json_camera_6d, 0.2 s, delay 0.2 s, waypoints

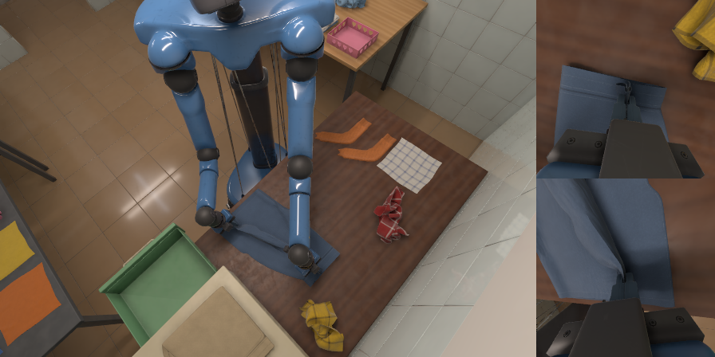R -156 211 1249, 38 29 88, -63 78 2, 4. L 189 372 1143, 36 47 81, -67 73 -13, 6. Base. Camera 1232, -8 -42 -90
{"right": {"position": [-0.156, 0.211, 1.249], "rotation": [0.678, 0.557, -0.479, -0.627, 0.778, 0.017], "gripper": 0.004}, "left": {"position": [0.189, 0.372, 1.143], "rotation": [0.653, 0.494, -0.574, -0.669, 0.732, -0.130], "gripper": 0.006}, "base": [0.000, 0.000, 0.000]}

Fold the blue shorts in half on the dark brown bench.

{"right": {"position": [-0.166, 0.220, 1.245], "rotation": [0.683, 0.555, -0.476, -0.660, 0.748, -0.075], "gripper": 0.038}, "left": {"position": [0.179, 0.377, 1.142], "rotation": [0.646, 0.473, -0.599, -0.690, 0.698, -0.193], "gripper": 0.038}, "base": [0.000, 0.000, 0.000]}
